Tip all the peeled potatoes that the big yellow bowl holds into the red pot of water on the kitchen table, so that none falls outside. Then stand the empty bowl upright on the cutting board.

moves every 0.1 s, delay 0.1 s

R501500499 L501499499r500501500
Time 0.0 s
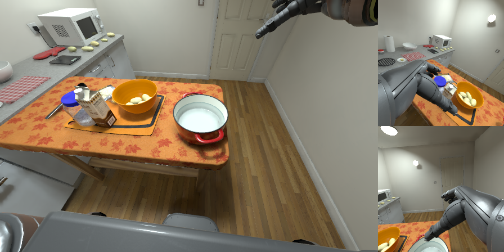C551 R536512325441557557545464582080t513490603i518589604m503590605r489590602l476588586e618522255 L382523306552558562576501435081t513510603i518411604m503411605r489410602l476412586e379545205

L504505505499501504500t500494501i500506501m500506500r500506500l500504502
L509515514497502511500t500489501i500511501m500512500r500512500l500509504
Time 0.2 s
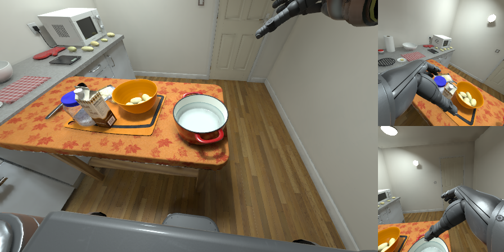C550 R536512325441557557545464582080t513490603i518589604m503590605r489590602l476588586e618523255 L382523307551560562576502435080t513507604i518415605m503414605r489414602l476415587e379545205

L516526527495504520500t500488501i500512501m500512500r500512500
L522535538493506527500t500488500i500511500m500512500r500512500l500505502
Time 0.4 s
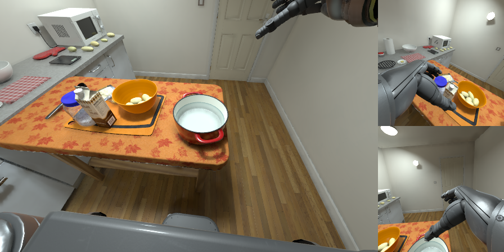C550 R536512325442557557545464582080t513490603i518589604m503590605r489590602l476588586e618523255 L384527311547565559575507434067t513500605i518422606m503421605r489421602l476420589e379544207

L528540547493508531500t500488500i500511500m500512500r500512500l501507502
L533542553494510533500t500488500i500511500m500512500r500512500l501511502
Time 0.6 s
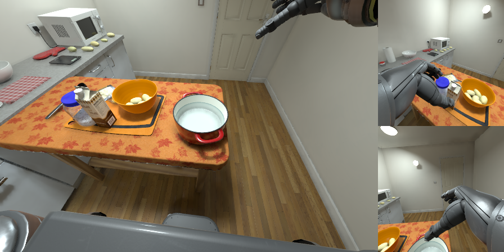C550 R536512325442557557545464582080t513490603i518589604m503590605r489590602l476588586e618523255 L387534318537576554570517430053t513494605i518428606m503428605r490428602l477422590e377541212

L536542555496512533500t500498500i500499500m500501500r500505500l500509502
L538541556497513531500t501486498i500506499m500503499r500504500l500508501
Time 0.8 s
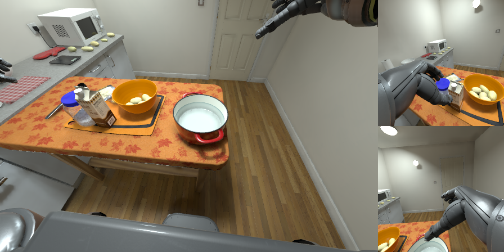C551 R536512325442557557545464582080t513490603i518589604m503590605r489590602l476588586e618522255 L393541327525583550560527425043t513488605i518433606m503433605r490434602l477430592e374538220

L540540556499514529500t500499500i500504500m500503500r500503500l500503500
L541540555500515527500t500497500m500505500l500504500
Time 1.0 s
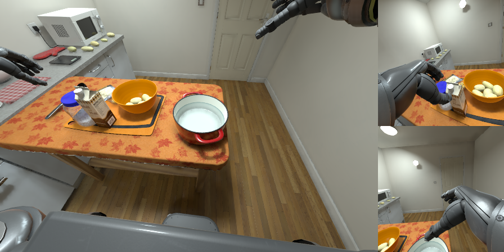C551 R536512325442557557545464582080t513490603i518589604m503590605r489590602l476588586e618522255 L401550339511588546545537419036t513483604i518436605m503435605r490436602l477434592e372539232

L542542554502515525500t500496500i500503500m500501500l500502500
L542544551503516524500t501477494i500511498m500505499
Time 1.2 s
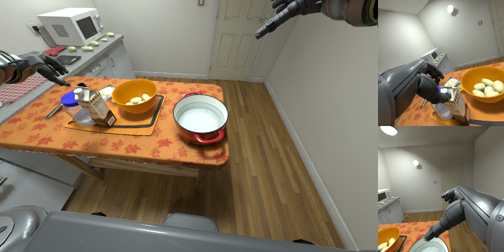C551 R536512325442557557545464582080t513490603i518589604m503590605r489590602l476588586e618522255 L406556346504589546535542416035t513483604i518437606m503436605r490437602l477435592e371543244

L541548548504516522500t499500500i500501500m500501500
L539552545505516520500t499507501
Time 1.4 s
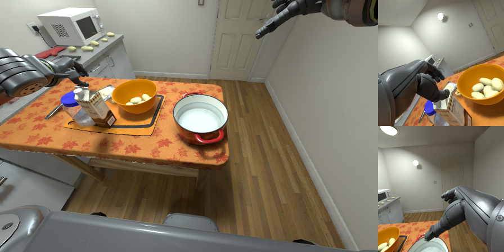C551 R536512324442557557545465582080t513490603i518589604m503590605r489590602l476588586e618522255 L412564355497588548521547414018t513471602i518443605m503438605r490437602l477435592e372550255

L535554538506515518500
L529556530507513516500t500506501
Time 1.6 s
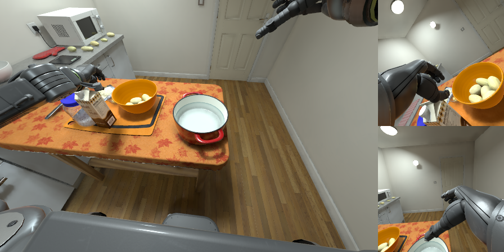C551 R536512324442557557545465582080t513490603i518589604m503590605r489590602l476588586e618522255 L420575364491585552505552415033t512483604i518438606m503437605r490437602l477435592e374556263

L521552521507511513500i500499500e509525519
L513545513506508510500e507518512
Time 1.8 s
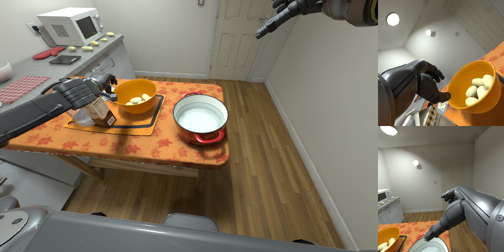C551 R536512324442557557545465582080t513490603i518589604m503590605r489590602l476588586e618522254 L422582367488583555497555416034t512484605i518438606m503437605r490437602l477435592e376561267

L507531506504505507500
L503517501
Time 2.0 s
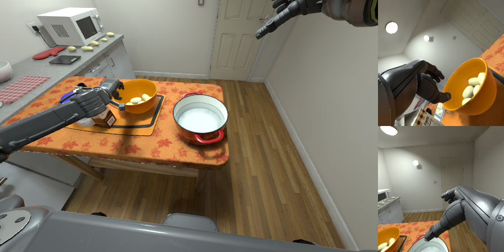C551 R536512324442557557545464582080t513490603i518589604m503590605r489590602l476588586e618522255 L424589368486581557491557418034t512484605i518437606m503437605r490437602l477435592e376563268

L502506499501501501500
hold
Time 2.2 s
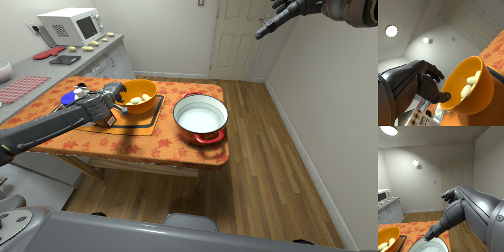C551 R536512324441557557545464582080t513490603i518589604m503590605r489590602l476588586e618523255 L424590369486580558490557419035t512484605i518437606m503437605r490437602l477435592e377564268

hold
L500499499
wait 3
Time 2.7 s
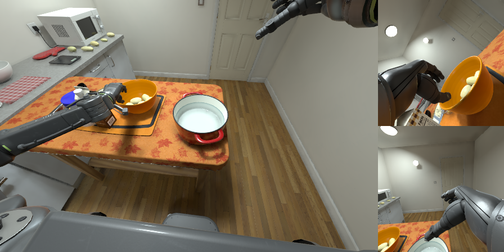C551 R536512324441557557545465582080t513490603i518589604m503590605r489590602l476588586e618523255 L424590369486580558490557419035t512484605i518437606m503437605r490437602l477435592e377564268

L500498498
hold
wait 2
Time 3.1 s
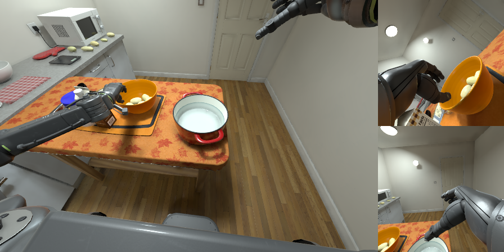C551 R536512324441557557545465582080t513490603i518589604m503590605r489590602l476588586e618523255 L424590368486580558490557419035t512484605i518437606m503437605r490437602l477435592e376564268

L499512500
L498525502
